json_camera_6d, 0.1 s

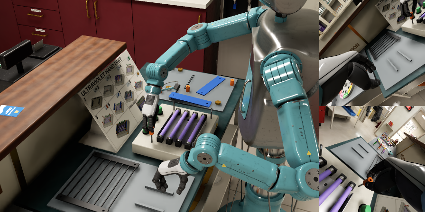R -31 86 1546, 2 83 55, -39 52 -76, 10, tips 15 34 124, 24 59 125, 6 59 125. L 37 251 1177, 2 83 56, 94 18 -29, 30, tips 15 -24 124, 23 -69 125, 7 -70 125. Base. Camera 1070, -2 -83 -56
{"right": {"position": [-0.031, 0.086, 1.546], "rotation": [0.922, 0.198, -0.332, -0.386, 0.518, -0.763], "gripper": 0.010, "thumb": [0.015, 0.034, 0.124], "index": [0.024, 0.059, 0.125], "middle": [0.006, 0.059, 0.125]}, "left": {"position": [0.037, 0.251, 1.177], "rotation": [0.343, -0.533, 0.773, 0.939, 0.176, -0.295], "gripper": 0.030, "thumb": [0.015, -0.024, 0.124], "index": [0.023, -0.069, 0.125], "middle": [0.007, -0.070, 0.125]}, "base": [0.000, 0.000, 0.000]}

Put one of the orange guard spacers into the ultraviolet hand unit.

{"right": {"position": [-0.031, 0.092, 1.550], "rotation": [0.922, 0.198, -0.332, -0.386, 0.518, -0.763], "gripper": 0.000, "thumb": [0.015, 0.047, 0.120], "index": [0.023, 0.053, 0.123], "middle": [0.006, 0.052, 0.122]}, "left": {"position": [0.037, 0.251, 1.177], "rotation": [0.343, -0.533, 0.773, 0.939, 0.176, -0.295], "gripper": 0.030, "thumb": [0.015, -0.025, 0.124], "index": [0.023, -0.069, 0.125], "middle": [0.007, -0.070, 0.125]}, "base": [0.000, 0.000, 0.000]}
